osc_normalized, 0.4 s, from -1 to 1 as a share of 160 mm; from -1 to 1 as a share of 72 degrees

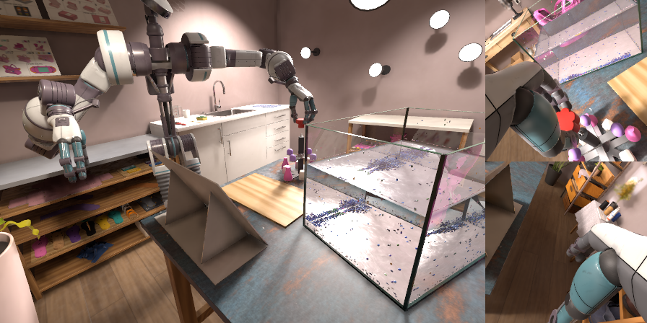R 447 -362 252, 0 0 -100, 100 0 0, 119, tips 21 -14 152, 30 130 154, 6 130 155. L 464 521 283, 0 -1 -100, -98 -20 0, 38, tips 22 -29 153, 31 -87 154, 5 -87 154. Camera 1262 -199 470, -84 42 -34, 47 88 -7

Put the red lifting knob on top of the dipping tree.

[0.000, 0.000, 0.000, 0.000, 0.000, 0.000, -1.00, 0.000, 0.000, 0.000, 0.000, 0.000, 0.000, 0.000, 0.000, 0.000, 0.002, 0.005, -0.073, -0.003, 0.002, 0.002, 0.60, -0.013, 0.085, 0.050, -0.001, -0.054, 0.022, 0.000, -0.025, 0.007]
